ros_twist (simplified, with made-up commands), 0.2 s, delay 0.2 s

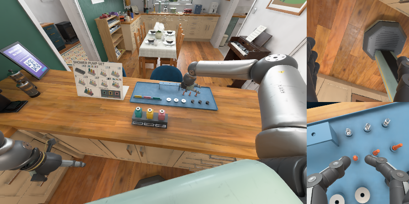R 707 -423 1034, 49 -34 -80, -51 -86 4, 22, tips 0 -21 145, 23 103 129, 0 19 147, -23 103 129. L 299 361 1039, 0 0 -100, 0 -100 0, 126, tips 0 76 145, 23 -74 147, 0 -74 147, -23 -74 147. Base. Camera 132 -16 1589, 65 -14 -75, -22 -98 0

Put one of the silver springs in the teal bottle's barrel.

right_twist: {linear: {x: 0.081, y: -0.221, z: -0.053}, angular: {x: 0.00, y: 0.02, z: 0.02}}
right_gripper: {position: 0.022}
right_thumb: {thumb_x: 0.000, thumb_y: 0.000, thumb_z: 0.000}
right_index: {index_x: 0.000, index_y: 0.000, index_z: 0.000}
right_middle: {middle_x: 0.000, middle_y: 0.000, middle_z: 0.000}
right_ring: {ring_x: 0.000, ring_y: 0.000, ring_z: 0.000}
left_twist: {linear: {x: 0.000, y: -0.002, z: 0.001}, angular: {x: 0.00, y: 0.00, z: 0.00}}
left_gripper: {position: 0.126}
left_thumb: {thumb_x: 0.000, thumb_y: 0.000, thumb_z: 0.000}
left_index: {index_x: 0.000, index_y: 0.000, index_z: 0.000}
left_middle: {middle_x: 0.000, middle_y: 0.000, middle_z: 0.000}
left_ring: {ring_x: 0.000, ring_y: 0.000, ring_z: 0.000}
cmd_vel: {linear: {x: 0.000, y: 0.000}, angular: {z: 0.00}}
